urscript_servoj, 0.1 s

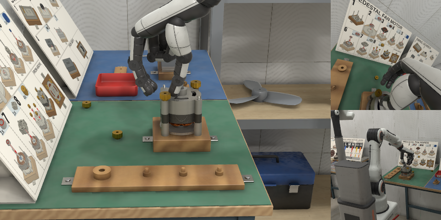R joints -6 6 107 -45 48 44, 653 -1 127, -1 1 -100, 86 -51 -1, 29, tips 18 39 177, 34 88 177, 9 90 178, -14 57 94, -31 56 84. Torso joints 397. Camera 730 882 450, -9 -92 -39, -100 10 0
servoj([-0.1004, 0.1088, 1.8614, -0.7827, 0.8335, 0.7635])
rq_move(201)
set_thumb([0.018, 0.039, 0.177])
set_index([0.034, 0.088, 0.177])
set_middle([0.009, 0.090, 0.178])
set_ring([-0.014, 0.057, 0.094])
set_little([-0.031, 0.056, 0.084])
set_torso([0.397])

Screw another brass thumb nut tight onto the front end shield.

servoj([-0.1203, 0.1236, 1.8463, -0.8029, 0.8391, 0.7934])
rq_move(224)
set_thumb([0.022, 0.042, 0.177])
set_index([0.034, 0.090, 0.178])
set_ring([-0.014, 0.057, 0.093])
set_little([-0.030, 0.056, 0.084])
